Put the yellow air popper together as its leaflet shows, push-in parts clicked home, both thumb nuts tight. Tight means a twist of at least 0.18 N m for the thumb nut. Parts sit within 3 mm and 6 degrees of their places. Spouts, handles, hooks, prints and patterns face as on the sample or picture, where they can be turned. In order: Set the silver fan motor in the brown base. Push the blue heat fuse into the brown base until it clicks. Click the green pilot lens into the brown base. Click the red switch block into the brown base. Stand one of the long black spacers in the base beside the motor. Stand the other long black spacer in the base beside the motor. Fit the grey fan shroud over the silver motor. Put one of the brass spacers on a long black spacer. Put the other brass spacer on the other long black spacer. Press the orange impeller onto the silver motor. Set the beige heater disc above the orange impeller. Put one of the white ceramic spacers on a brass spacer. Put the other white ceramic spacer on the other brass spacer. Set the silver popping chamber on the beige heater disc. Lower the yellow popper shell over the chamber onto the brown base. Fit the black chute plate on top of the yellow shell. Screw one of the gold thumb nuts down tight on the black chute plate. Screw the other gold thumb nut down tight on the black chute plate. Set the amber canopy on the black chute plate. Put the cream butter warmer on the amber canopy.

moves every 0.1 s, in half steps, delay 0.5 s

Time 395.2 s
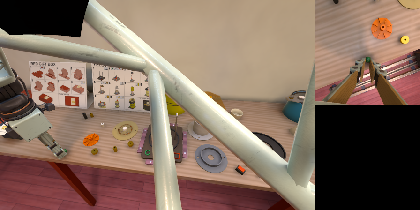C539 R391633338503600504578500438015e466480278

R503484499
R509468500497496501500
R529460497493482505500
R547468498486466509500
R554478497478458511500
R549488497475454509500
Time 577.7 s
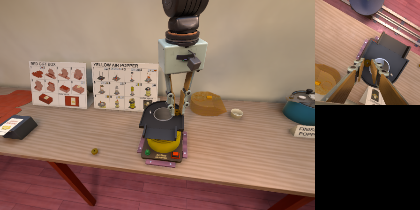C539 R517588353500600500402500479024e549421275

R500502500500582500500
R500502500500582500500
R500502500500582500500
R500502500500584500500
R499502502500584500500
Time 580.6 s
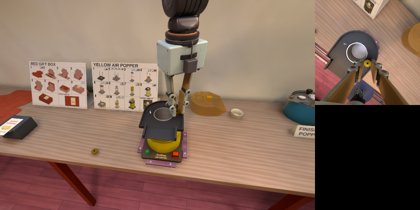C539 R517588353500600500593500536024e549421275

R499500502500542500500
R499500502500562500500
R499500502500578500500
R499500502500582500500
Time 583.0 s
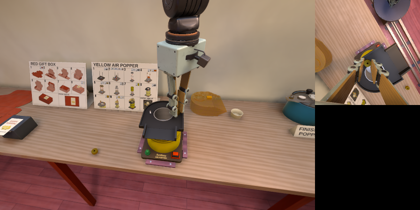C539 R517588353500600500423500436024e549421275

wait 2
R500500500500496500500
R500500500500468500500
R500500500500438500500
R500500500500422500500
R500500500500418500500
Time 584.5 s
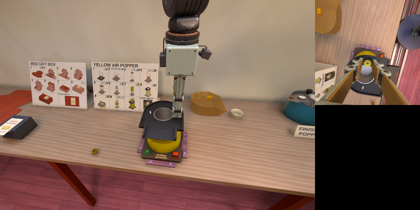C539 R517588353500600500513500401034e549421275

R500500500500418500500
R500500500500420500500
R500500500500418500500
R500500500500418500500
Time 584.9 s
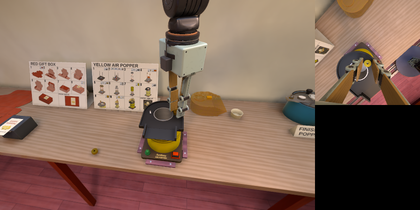C539 R517588353500600500567500426033e549421275

R500500500500420500500
R500500500500418500500
R500500500500418500500
R500500500501418498500
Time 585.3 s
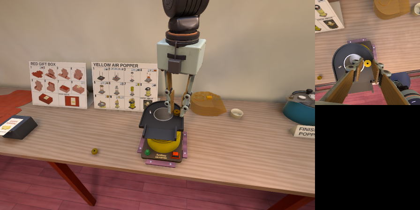C539 R517588353500600500596500471033e549421275

R500500500501418498500
R500500500500418500500
R502500501500420500500
R500500500500420500500
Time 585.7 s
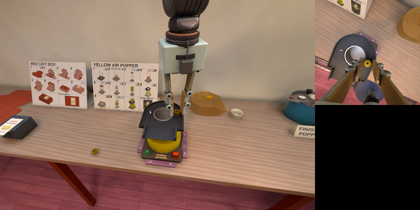C539 R517588353500600500595500532033e549421275

R500500500500418500500
R500500500500418500500
R500500500500420500500
R500500500500420500500
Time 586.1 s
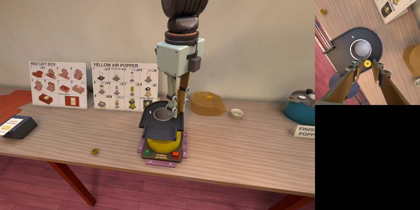C539 R517588353500600500553500585033e549421275

R500500500500418500500
R500500500500418500500
R500500500500418500500
R500500500500418500500
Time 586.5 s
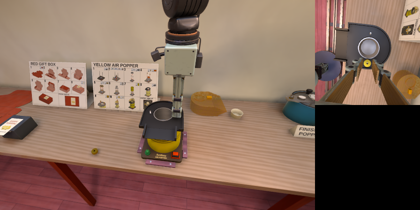C539 R517588353500600500502500600033e549421274

R500500500500418500500
R500500500500420500500
R500500500500420500500
R500500500500418500500
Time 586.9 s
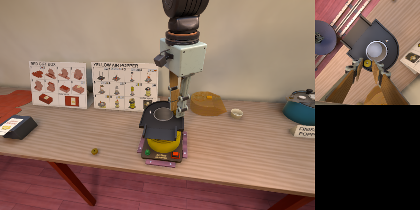C539 R517588353500600500438500579033e549421274

R500500500500418500500
R500500500500426500500
R500500500500456500500
hold
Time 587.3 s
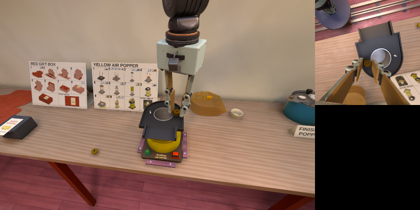C539 R517588353500600500404500529033e549421275

hold
R500500500500502500467
hold
R500502500
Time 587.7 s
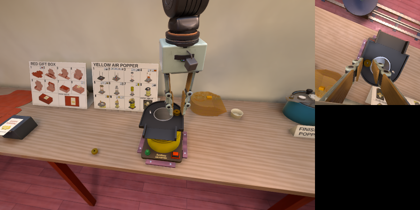C539 R517588353500600500402500481033e549421275

hold
hold
hold
hold
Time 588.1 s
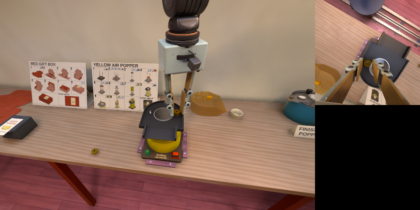C539 R517588353500600500402500479031e549421275

hold
R500502500500534500500
R500502500500568500500
R500502500500582500500
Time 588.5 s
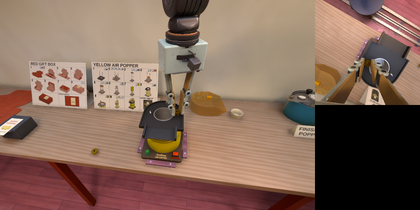C539 R517588353500600500402500479023e549421275

R500502500500584500500
R500502500500584500500
R500502500500584500500
R500502500500584500500
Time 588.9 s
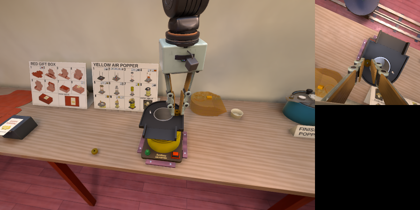C539 R517588353500600500401500511023e549421275

R500502500500570500500
R499502502500548500500
R499502502500534500500
R499502502500528500500
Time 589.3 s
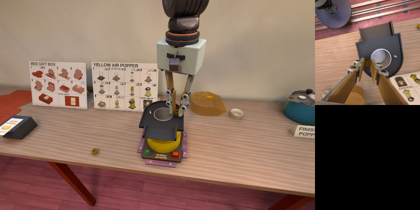C539 R517588353500600500420500561023e549421275

R499502502500528500500
R499502502500528500500
R499502502500528500500
R499502502500530500500
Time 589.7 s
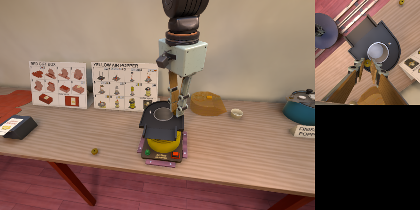C539 R517588353500600500453500588023e549421275

R499502502500548500500
R499502502500568500500
R499502502500580500500
R499502502500584500500
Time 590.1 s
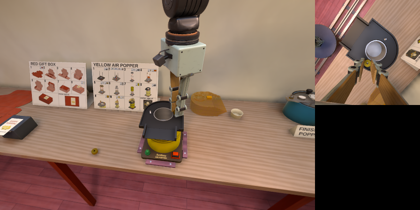C539 R517588353500600500472500596023e549421275

R499502502500582500500
R499502502500562500500
R499500502500540500500
R499500502500530500500
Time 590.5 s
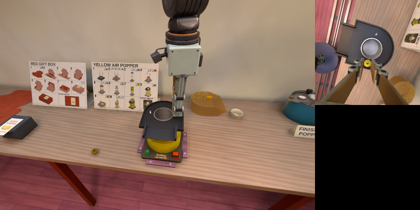C539 R517588353500600500514500599023e549421275

R499500502500528500500
R499500502500528500500
R499500502500528500500
R499500502500528500500
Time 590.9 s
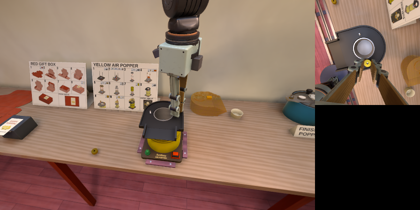C539 R517588353500600500559500581023e549421275

R499500502500538500500
R499500502500560500500
R499500502500576500500
R499500502500582500500
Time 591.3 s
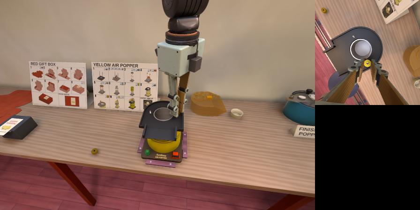C539 R517588353500600500574500567023e549421275

R499500502500584500500
R499500502500584500500
R499500502500584500500
R499500502500584500500
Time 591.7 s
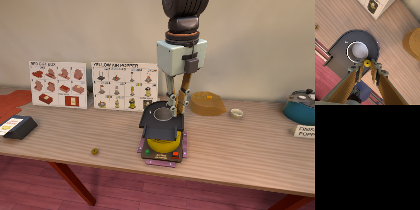C539 R517588353500600500594500534023e549421275

R501500503500582500500
R501500503500582500500
R501500503500580500500
R499500502500576500500
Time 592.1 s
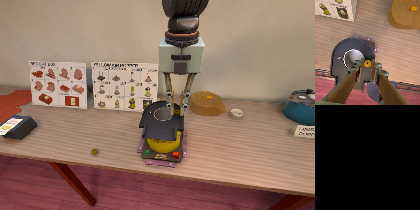C539 R517588353500600500596500473023e548421275

R499500502500572500500
R501500503500570500500
R502500501500568500500
R502500501500568500500
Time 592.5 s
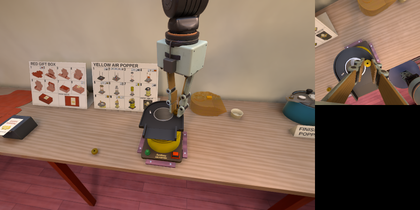C539 R517588353500600500558500419023e549421275

R500500500500560500500
R500500500500542500500
R500500500500528500500
R502500501500524500500
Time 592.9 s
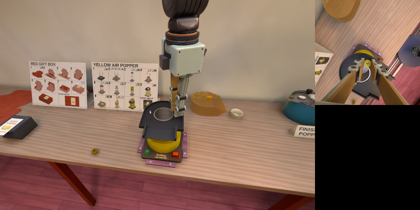C539 R517588353500600500516500401023e549421275

R502500501500524500500
R500500500500522500500
R500500500500530500500
R500500500500550500500
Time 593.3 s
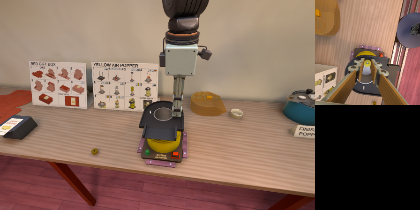C539 R517588353500600500480500402023e549421275

R502500501500564500500
R500500500500568500500
R500500500500554500500
R500500500500528500500
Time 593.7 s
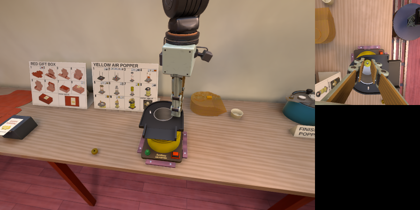C539 R517588353500600500463500407023e549421275

hold
hold
R500500500500500500510
hold
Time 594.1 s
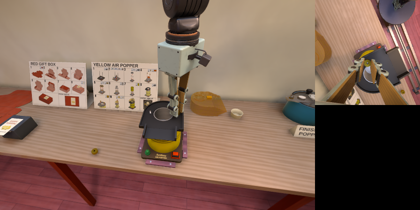C539 R517588353500600500426500433023e549421275

hold
hold
R500500500500496500500
R500500500500470500500
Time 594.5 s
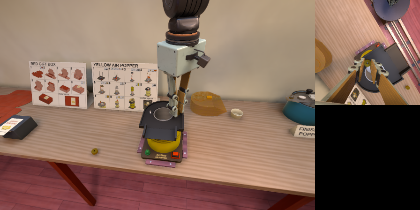C539 R517588353500600500424500436023e549421275

R500500500500438500500
R500500500500420500500
R500500500500418500500
R500500500500418500500
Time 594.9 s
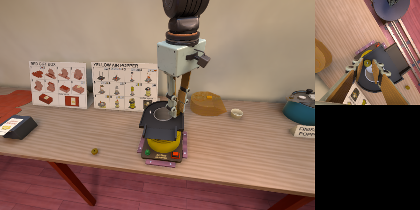C539 R517588353500600500424500435033e549421275

R500500500500418500500
R500500500500420500500
R500500500500420500500
R500500500500418500500
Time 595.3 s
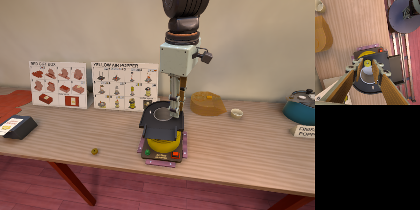C539 R517588353500600500475500403033e549421275

R500500500500418500500
R500500500500418500500
R500500500500418500500
R500500500500418500500
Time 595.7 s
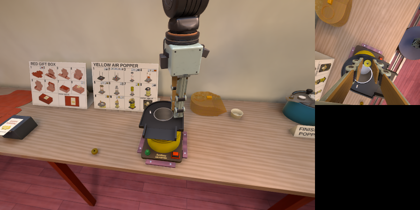C539 R517588353500600500527500404033e549421275

R500500500500420500500
R500500500500420500500
R500500500500420500500
R500500500500442500500
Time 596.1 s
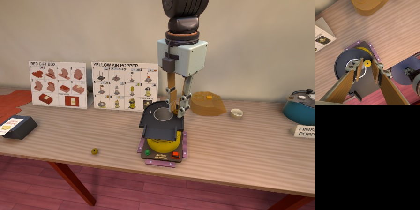C539 R517588353500600500578500437033e549421275

R500500500500476500500
hold
R500500500500500500467
hold
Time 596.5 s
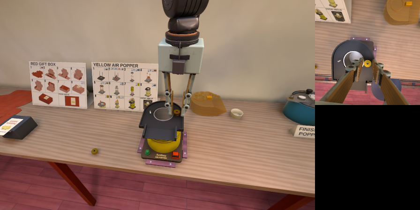C539 R517588353500600500600500499033e549421275

hold
hold
hold
hold
hold
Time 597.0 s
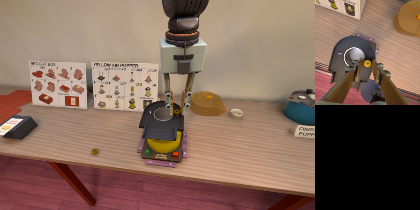C539 R517588353500600500600500504028e549421275

hold
R500502500500532500500
R500502500500562500500
R500500500500574500500
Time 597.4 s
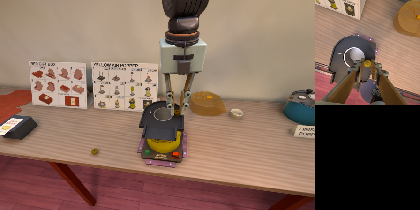C539 R517588353500600500600500504023e549421275

R500500500500574500500
R500500500500574500500
R500500500500570500500
R500500500500552500500
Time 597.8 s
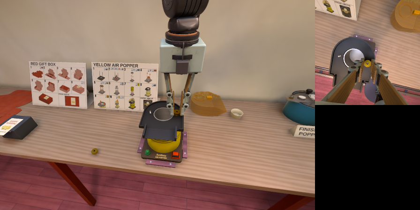C539 R517588353500600500597500475023e549421275

R500500500500534500500
R499500502500526500500
R499500502500526500500
R499500502500526500500
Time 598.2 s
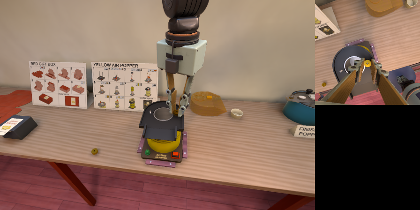C539 R517588353500600500575500434023e549421275

R499500502500524500500
R499500502500524500500
R499500502500526500500
R500500500500496500500
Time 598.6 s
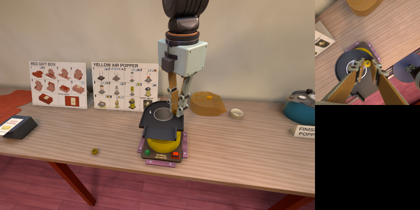C539 R517588353500600500558500418023e549421275

hold
hold
hold
hold
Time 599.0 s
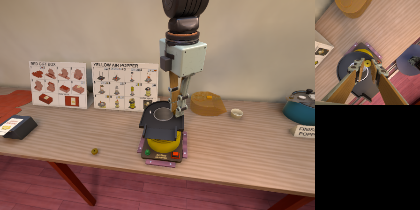C539 R517588353500600500542500409023e549421275

R500500500500510500500
R500500500500524500500
R500500500500532500500
R500500500500530500500
R500500500500520500500
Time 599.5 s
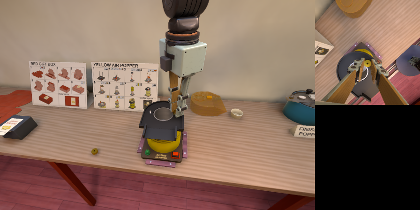C539 R517588353500600500548500412023e549421275

hold
hold
hold
hold
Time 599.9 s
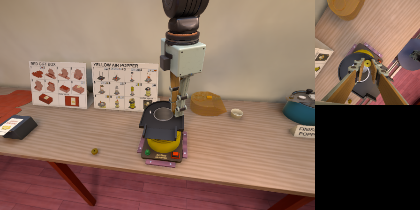C539 R517588353500600500531500405023e549421275

R500500500500502500510
hold
hold
hold
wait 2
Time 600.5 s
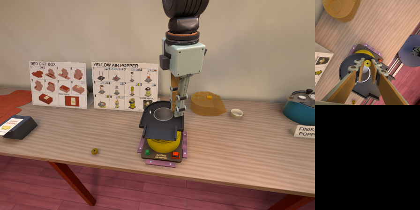C539 R517588353500600500528500404023e549421275

R498492499
R496474500
R478456495500492500500
R447442485500478500500
R414450479500464500508
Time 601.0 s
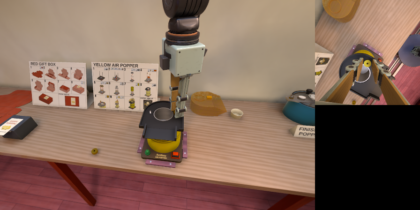C539 R517588353500600500527500404033e549421275

R396476478500452500500
R387508482498446499500
R384526483497444501500
R385534486499444502500
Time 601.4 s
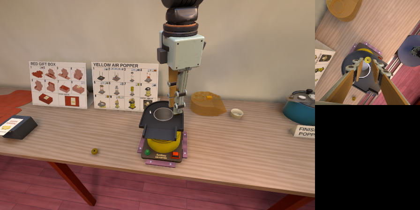C539 R511580352500600500534500406033e548419269

R389538486501444503500
R389540486500444504500
R389542488500444504500
R389544488500444504500
